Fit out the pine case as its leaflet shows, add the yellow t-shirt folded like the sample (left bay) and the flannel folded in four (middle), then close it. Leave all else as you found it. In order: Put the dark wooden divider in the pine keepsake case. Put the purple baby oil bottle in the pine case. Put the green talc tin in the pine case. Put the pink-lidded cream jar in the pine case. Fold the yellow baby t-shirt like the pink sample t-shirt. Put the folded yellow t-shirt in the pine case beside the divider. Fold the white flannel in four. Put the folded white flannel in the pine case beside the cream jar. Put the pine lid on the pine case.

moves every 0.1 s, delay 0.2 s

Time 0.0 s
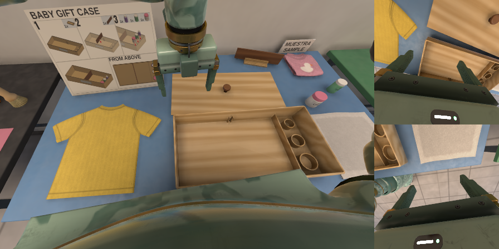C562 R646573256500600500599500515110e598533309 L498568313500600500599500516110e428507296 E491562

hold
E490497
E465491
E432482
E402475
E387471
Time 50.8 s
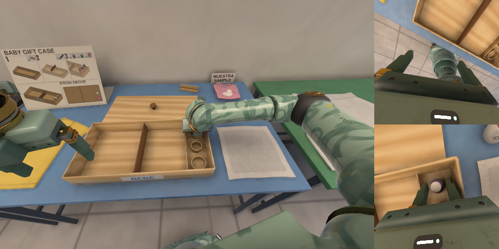C548 R508614346498588547600500505042e581559318 L429568283500600500595500530110e373512238 E482548

R503469495499500500505
R511469501497500500500
R519472508494500499510
R528479516491500499500
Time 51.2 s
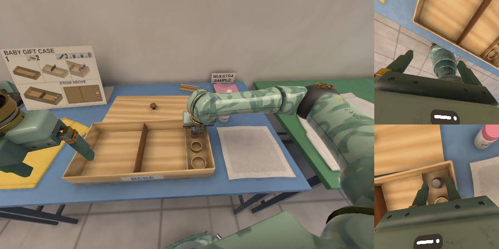C548 R510602345497589546600500506042e582553319 L429568283500600500595500530110e373513238 E482548

R534483522489500499516
R537485524488500499500
R537486523488500499500
R537489524490500499500
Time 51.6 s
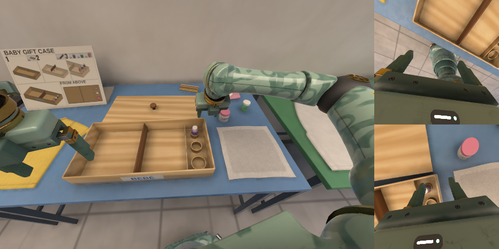C548 R522593352498594533600500506058e592546316 L429568283500600500595500530110e373513238 E482548

R537494524492500499504
R538499525493500499500
R539502526494500499500
R538504526495501499500
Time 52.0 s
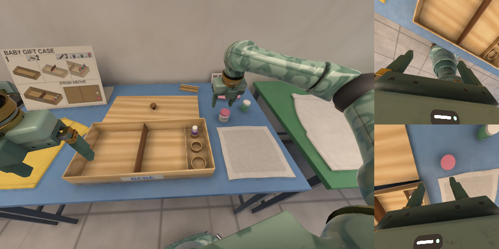C548 R539589363499598518600500506062e598543312 L429568283500600500595500530110e373513238 E482548

R538505526496501499500
R539505526496500499500
R539504526495500499503
R538504527495500499500
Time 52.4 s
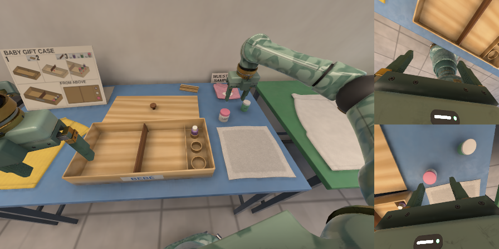C548 R556591374499600510600500505062e600543311 L429568283500600500595500530110e373512238 E482548

R537504527496500499500
R531507522497500499500
R525510517498500499500
R516512511
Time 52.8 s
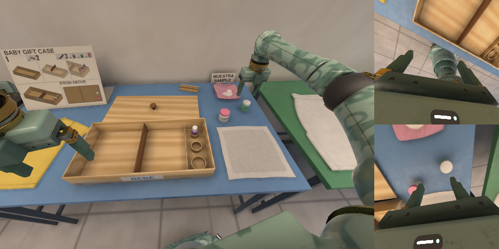C548 R573593385499600501600501506065e594544315 L429568283500600500595500530110e373512238 E482548

R508512505
R503507502
R500502501
hold
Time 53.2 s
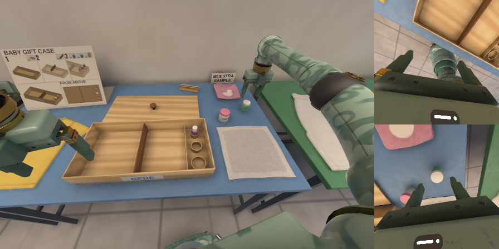C548 R579599389499600500600501506065e588545317 L429568283500600500595500530110e373512238 E482548

hold
R500503499
R500506499500500500497
R500510500
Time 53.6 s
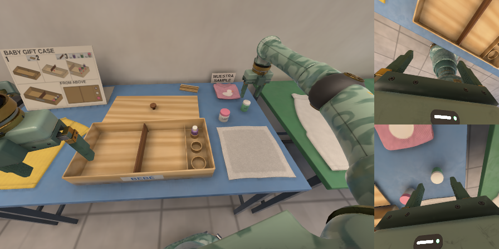C548 R579599389500600500600500506065e588546318 L429568283500600500595500530110e373513238 E482548

R500514500500500500496
R500517499500500500496
R500519499500500500496
R500518500
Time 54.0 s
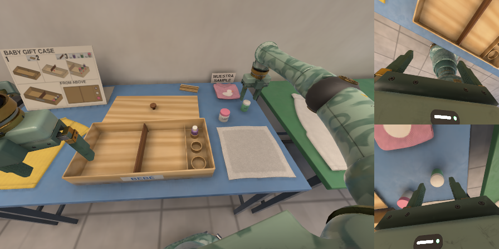C548 R579604389500600500600500506058e587548318 L429568283500600500595500530110e373512238 E482548

R500515500
R500511499
R500507499
hold
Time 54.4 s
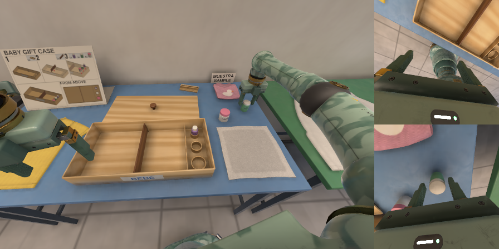C548 R579612389500600500600500506056e586551318 L429568283500600500595500530110e373512238 E482548

R500501500
hold
hold
R500499499500500500496
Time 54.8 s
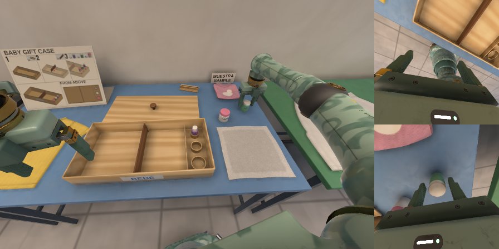C548 R579614390500600500600500506056e585552318 L429568283500600500595500530110e373513238 E482548

hold
R501499500500500500496
hold
R500499499500500500496
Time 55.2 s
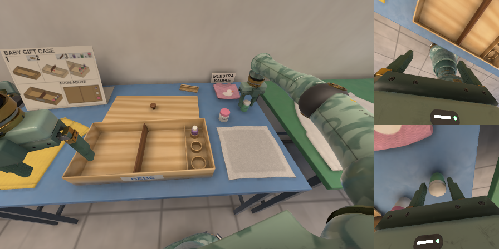C548 R579614389500600500600500506048e585552318 L429568283500600500595500530110e373513238 E482548

hold
R500500499500500500496
R500500500
R500499500500500500496
